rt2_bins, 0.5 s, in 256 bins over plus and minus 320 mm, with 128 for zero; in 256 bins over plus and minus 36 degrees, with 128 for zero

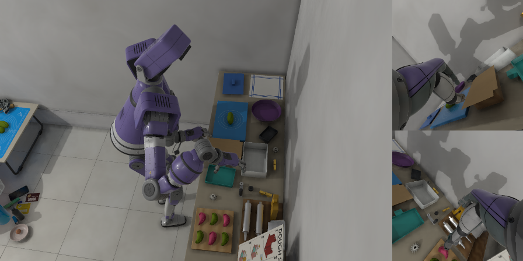R 309 -420 302, 0 0 -100, 100 0 0, 96, tips 15 -12 123, 21 106 124, 4 106 125, -13 107 122. L 282 -80 98, 69 14 -71, -73 9 -68, 16, tips 15 -23 125, 16 -66 126, 6 -44 74, -10 -40 66. Base. Camera 74 -1239 1631, 8 62 -78, 98 -19 -5

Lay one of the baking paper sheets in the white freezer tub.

0 128 128 128 128 128 128 0 128 128 128 128 128 128 128 128 128 128 128 128 127 127 124 128 127 127 220 128 126 128 128 126 128 128 128 128 128 128 128 128 128 128
